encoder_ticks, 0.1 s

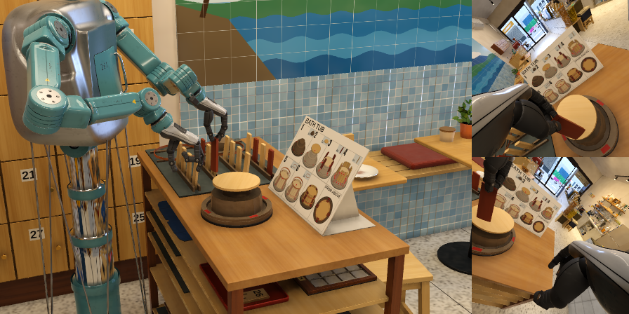R joints 28 62 -52 123 30 -62 52, 405 -265 263, 0 0 -100, 99 14 0, 34, tips 15 13 124, 16 80 125, 6 44 75. L joints 45 -4 -63 83 1 -110 90, 449 -12 274, -3 -2 -100, -82 -57 4, 6, tips 16 -37 125, 21 -58 125, 5 -57 126. Torso joints 560. Base. Camera 736 -1860 864, -11 94 -33, 99 11 -1
2368,2758,1460,3445,2390,1348,2640,34,15,13,124,16,80,125,6,44,75,2557,1997,1335,2994,2065,791,3077,6,16,-37,125,21,-58,125,5,-57,126,560,0,0,2048

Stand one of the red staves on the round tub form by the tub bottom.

2370,2758,1460,3446,2391,1346,2640,34,15,13,124,15,80,125,6,44,75,2588,1959,1239,2920,2129,818,3186,0,17,-51,120,20,-49,122,5,-52,123,560,0,0,2048
